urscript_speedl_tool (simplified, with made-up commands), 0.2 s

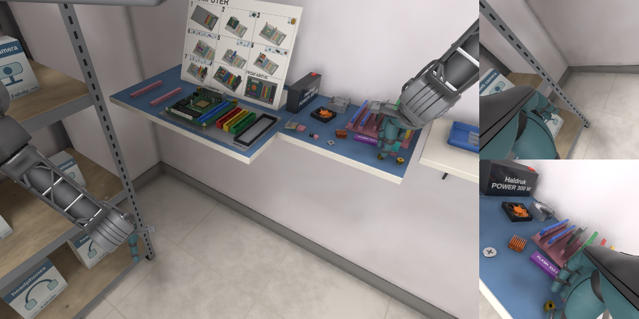R 366 448 583, 0 100 0, 34 0 94, 23, tips 15 28 124, 24 66 125, 6 66 125, -10 40 66. L -306 732 498, 0 100 -1, 34 -1 -94, 96, tips 15 12 123, 21 -106 124, 4 -106 125, -13 -107 122. Camera 1364, 0 64 77, 100 0 0

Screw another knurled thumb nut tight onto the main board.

right: speedl(in_tool([0.001, 0.000, 0.060, 0.00, 0.00, 0.00]), a=5)
right: rq_move(196)
right: set_thumb([0.000, 0.000, 0.000])
right: set_index([0.000, 0.000, 0.000])
right: set_middle([0.000, 0.000, 0.000])
right: set_ring([0.000, 0.000, 0.000])
left: speedl(in_tool([0.000, 0.000, 0.000, 0.00, 0.00, 0.00]), a=5)
left: rq_move(0)
left: set_thumb([0.000, 0.000, 0.000])
left: set_index([0.000, 0.000, 0.000])
left: set_middle([0.000, 0.000, 0.000])
left: set_ring([0.000, 0.000, 0.000])
